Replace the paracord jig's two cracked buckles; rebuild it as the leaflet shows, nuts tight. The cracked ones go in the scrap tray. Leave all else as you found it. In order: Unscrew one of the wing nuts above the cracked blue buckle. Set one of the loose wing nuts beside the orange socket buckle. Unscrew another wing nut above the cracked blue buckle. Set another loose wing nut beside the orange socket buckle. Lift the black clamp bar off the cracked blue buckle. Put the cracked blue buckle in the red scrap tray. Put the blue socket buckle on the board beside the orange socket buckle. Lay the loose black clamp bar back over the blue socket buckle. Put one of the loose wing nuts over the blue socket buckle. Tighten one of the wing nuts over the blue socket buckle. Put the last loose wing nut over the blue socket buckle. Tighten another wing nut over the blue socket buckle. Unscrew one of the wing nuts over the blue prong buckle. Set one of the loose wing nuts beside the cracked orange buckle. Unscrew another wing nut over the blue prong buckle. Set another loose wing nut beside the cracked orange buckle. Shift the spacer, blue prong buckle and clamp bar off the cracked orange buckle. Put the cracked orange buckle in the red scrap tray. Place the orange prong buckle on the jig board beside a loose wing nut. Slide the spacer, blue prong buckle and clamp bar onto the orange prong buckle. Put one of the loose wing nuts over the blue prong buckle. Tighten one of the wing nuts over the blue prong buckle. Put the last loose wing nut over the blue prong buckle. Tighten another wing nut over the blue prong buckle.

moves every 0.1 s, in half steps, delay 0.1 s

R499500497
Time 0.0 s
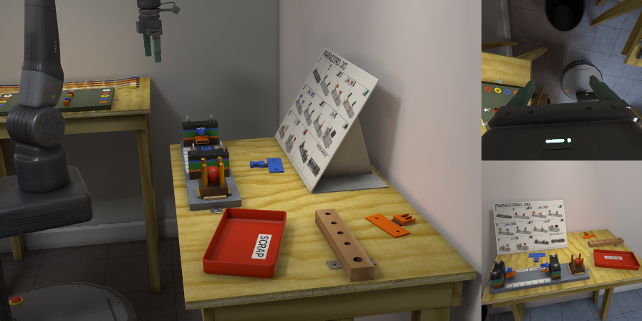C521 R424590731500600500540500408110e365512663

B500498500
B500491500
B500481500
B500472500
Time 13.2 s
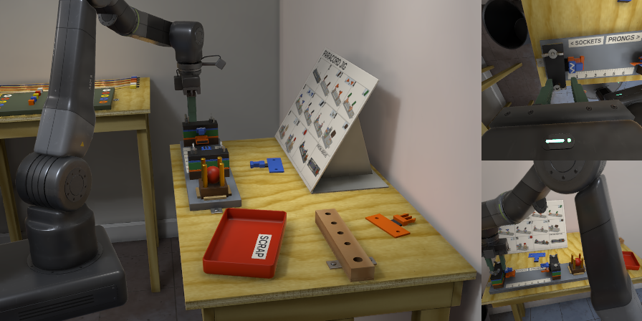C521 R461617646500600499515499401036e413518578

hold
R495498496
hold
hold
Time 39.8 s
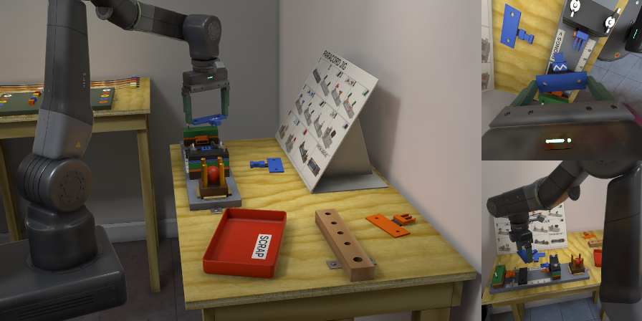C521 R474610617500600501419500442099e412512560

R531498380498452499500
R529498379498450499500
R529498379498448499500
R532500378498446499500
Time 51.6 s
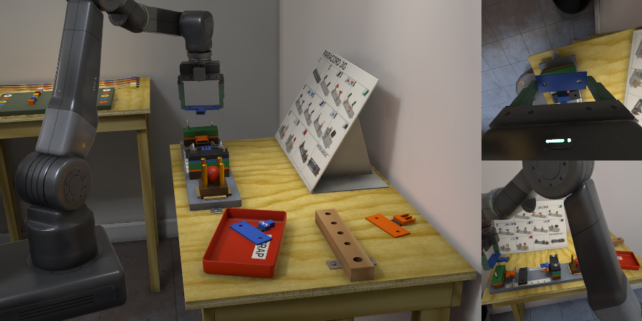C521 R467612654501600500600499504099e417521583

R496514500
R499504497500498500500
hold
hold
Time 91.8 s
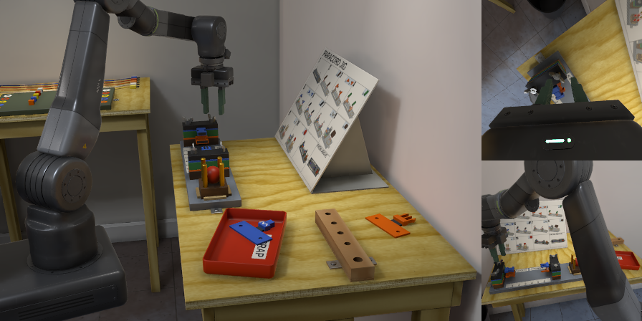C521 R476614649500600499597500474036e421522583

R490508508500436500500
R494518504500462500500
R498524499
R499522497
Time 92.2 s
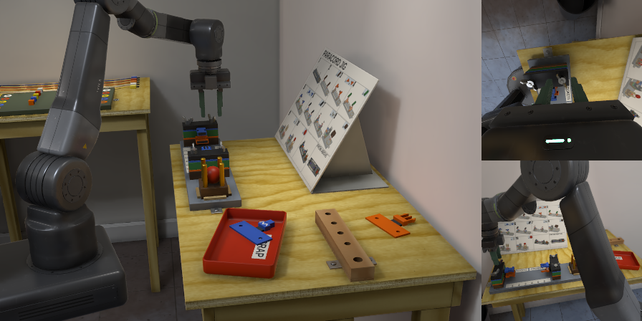C521 R475617651500600500599500512036e421523584

R499516497501500498464
hold
hold
hold
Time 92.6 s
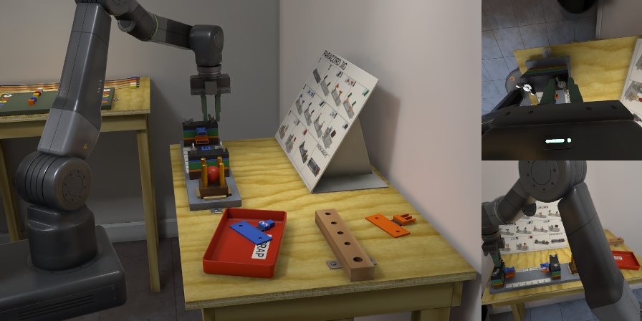C521 R475620651500600500599500513015e421523585

hold
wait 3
R499498497500536500500
R499498497500572500500
R499498497500584500500
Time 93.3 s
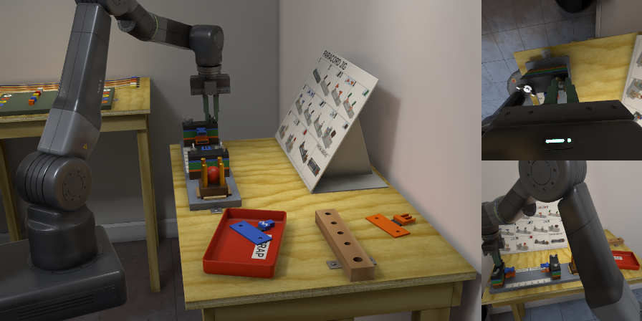C521 R475620651500600500600500501014e421523585

R497498497500584500500
R497498497500584500500
R497498497500584500500
R497498497502584501500
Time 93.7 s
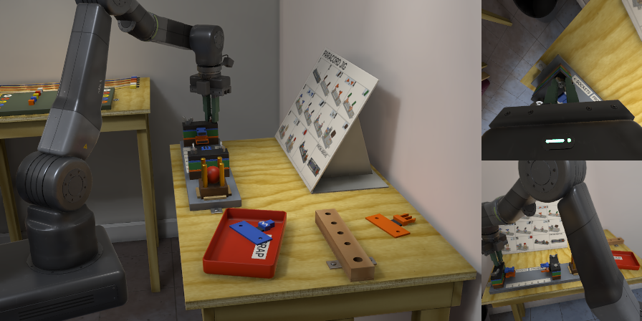C521 R475620651500600500581499441014e421523585

R497498497502584501500
R497498497500584500500
R497498497502580501500
R497498497502550501500
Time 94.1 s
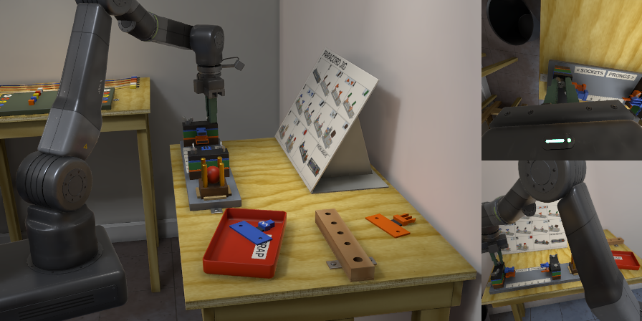C521 R475620651500600499530499405014e421523585

R497498497500518500500
hold
hold
R496498498500532500500
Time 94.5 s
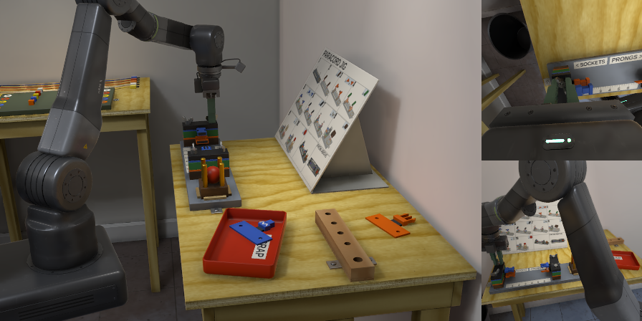C521 R475620651500600500509500400014e421523585

R496498498500562500500
R496498498500572500500
R499498497502570501500
R499498497502546501500
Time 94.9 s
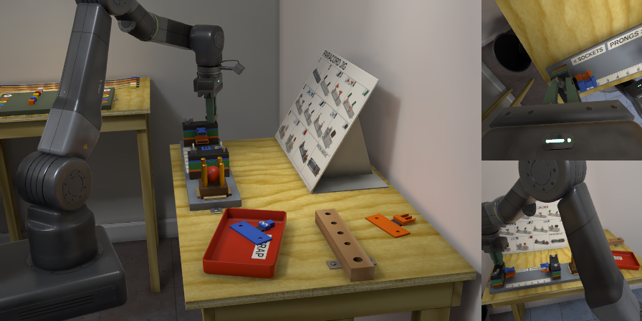C521 R475620651500600500468500405014e421523585

hold
hold
R498498499500506500511
hold
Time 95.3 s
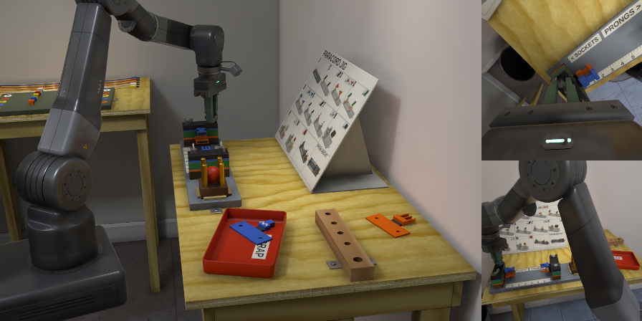C521 R475620651500600500457500410014e421523585

hold
R499498497
R499496497
R499484497
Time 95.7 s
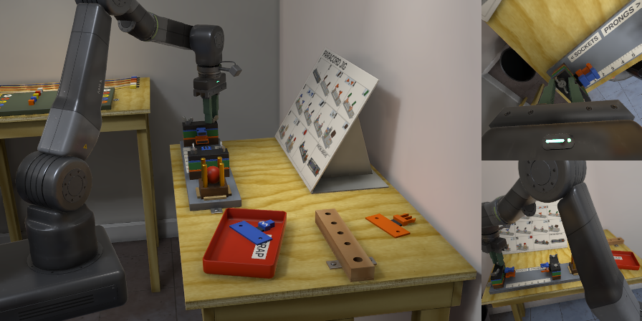C521 R475620651500600500456500410025e421523585

R499472497500500500530
R498464495500496500500
R499460488500494500500
R501462465500488500500
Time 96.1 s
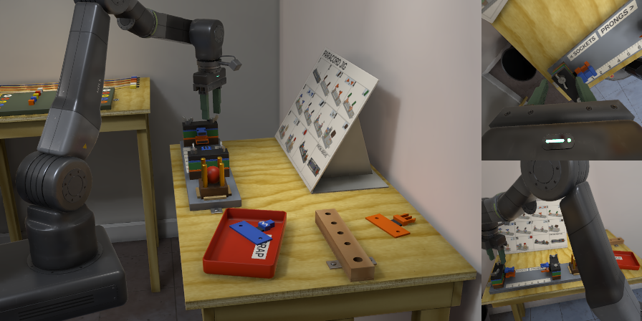C521 R475615651500600500456500410055e421522584

R500472438500480500500
R499482411500476500500
R498488394500476500500
R499492387500472500500
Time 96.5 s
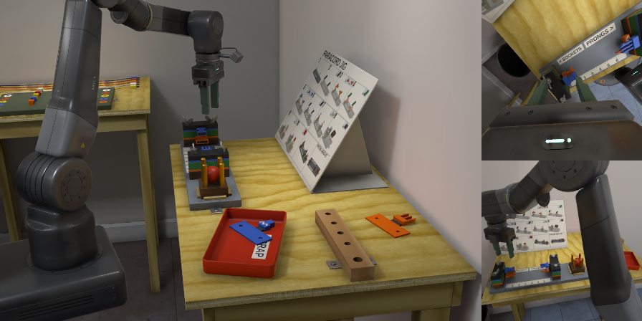C521 R475609638500600500469500405055e417517574

R500496385500470500500
R500500385500470500500
R499500387500472500500
R498502394498474499500
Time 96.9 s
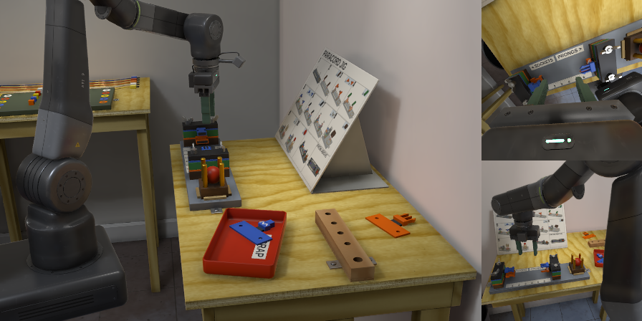C521 R475609613500600501491501400055e411512558

R499504405498476499500
R500508432498478499500
R500508461498482499500
R499506482497488501500
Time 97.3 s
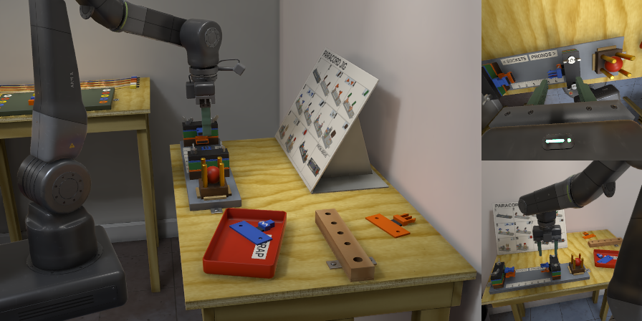C521 R475610593500600501509500400055e406510547

hold
R500500500500500500500
hold
R498498499500500500480
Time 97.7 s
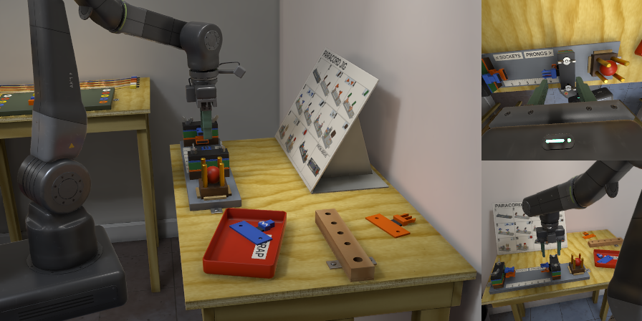C521 R475611591500600500515500401055e406510547

R490498498
R480500495
R475500493
R475500493
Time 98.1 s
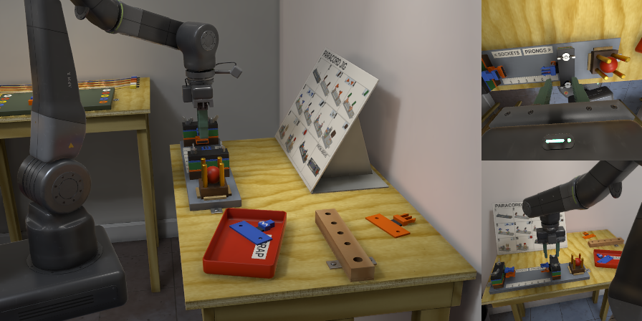C521 R472611591500600500515500401035e404509546

R473500492
R473500492
R473504492
R477508492
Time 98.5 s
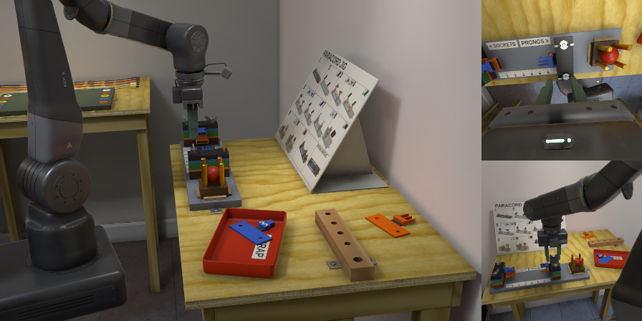C521 R466611589500600500515500401035e400509542

R483516494
R488522497
R492526498
R498524499
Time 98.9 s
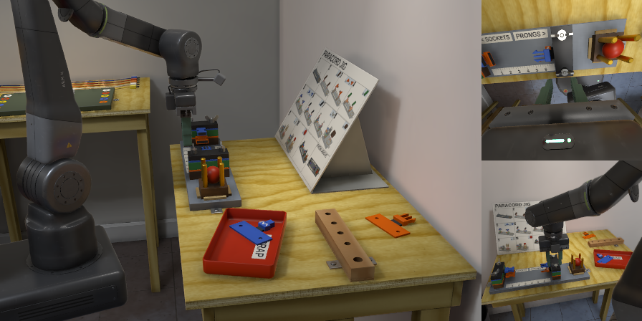C521 R462616588500600500515500401035e399509541

R500516500
hold
hold
hold
R507498499
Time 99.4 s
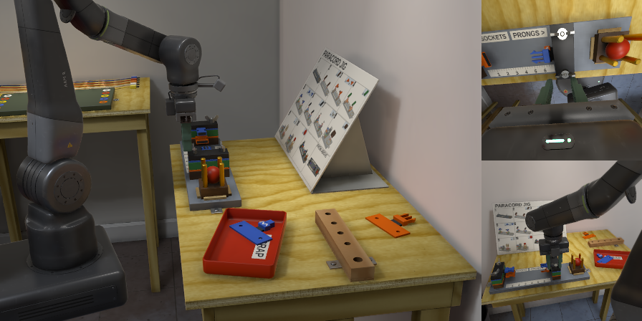C521 R462618588500600500515500401035e400509542

R515500500
R519500502
R522502504
R531502505501500498500
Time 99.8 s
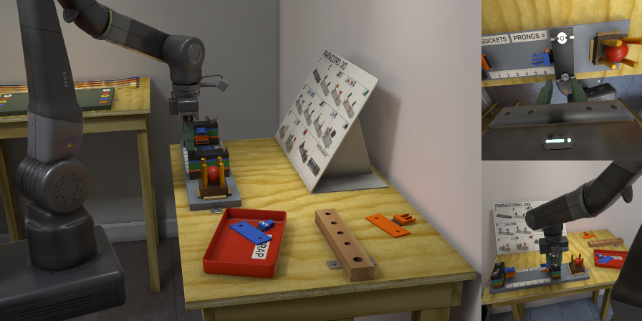C521 R465618588499600500515500401035e401509544

R531500505
R523498517
R514498531
R492500536
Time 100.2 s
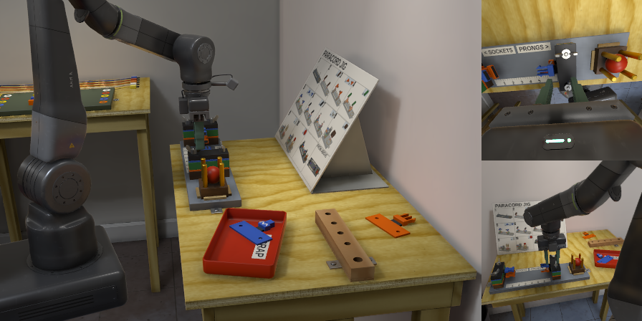C521 R470618591499600500514500401036e405510547

R468500532
R452498513
R451498493
R467500465
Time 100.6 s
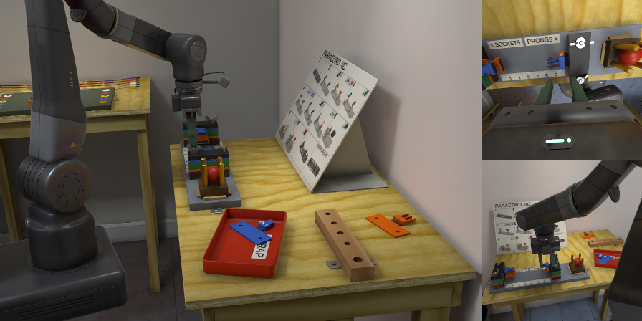C521 R464618596500600500515499401035e404509547

R495498449
R524498463
R543500487
R549500514
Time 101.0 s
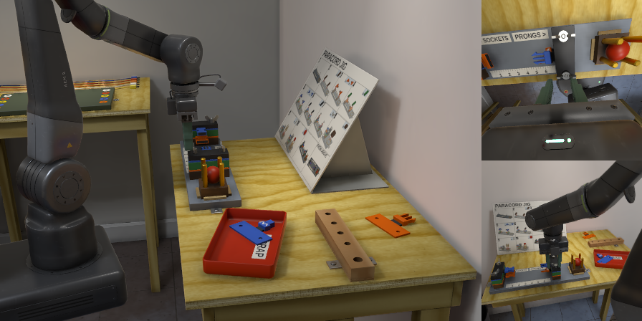C521 R464617588500600500515500401035e400509543

R541500530
R507500538
R474498537
R455498521
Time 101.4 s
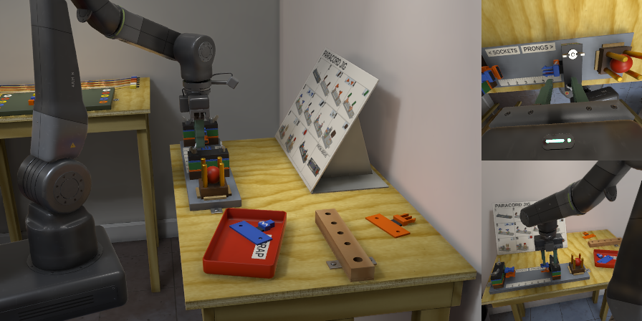C521 R469618594500600499515499401036e406510549

R450500499
R463498470
R488498450
R518500460
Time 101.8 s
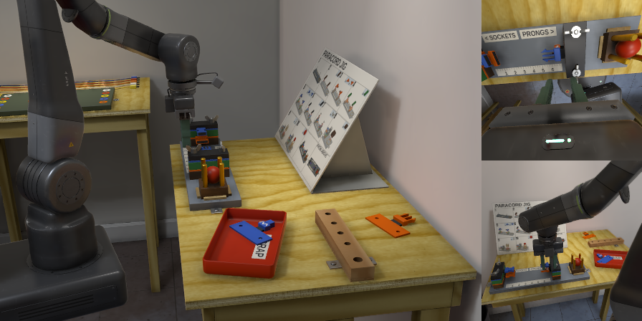C521 R461617592500600500515500401035e401509544

R541500482
R549500507
R546500525
R516498538
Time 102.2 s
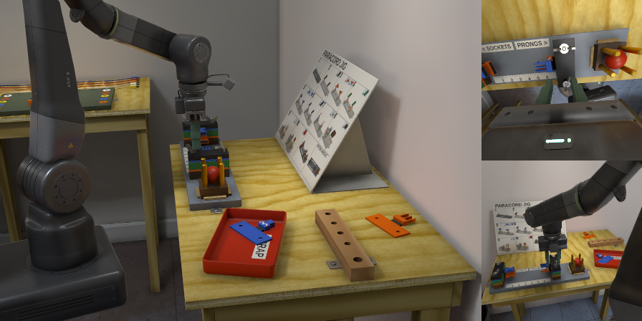C521 R469617590499600500514500401036e404509546

R482498540
R459498527
R449500501
R458498472
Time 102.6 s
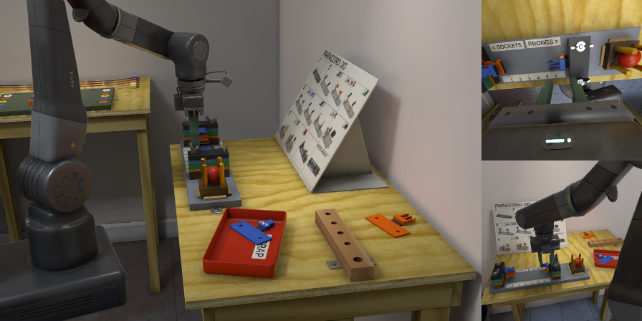C521 R465617596500600499515499401035e405510548

R480498453
R512498459
R538500475
R551500499
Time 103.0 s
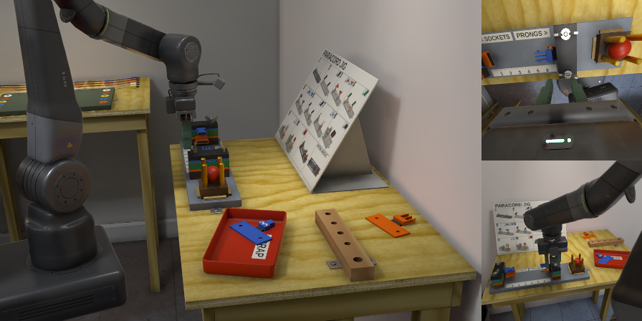C521 R463617589500600500515500401035e400509542

R548500520
R520500538
R488498545
R464498530
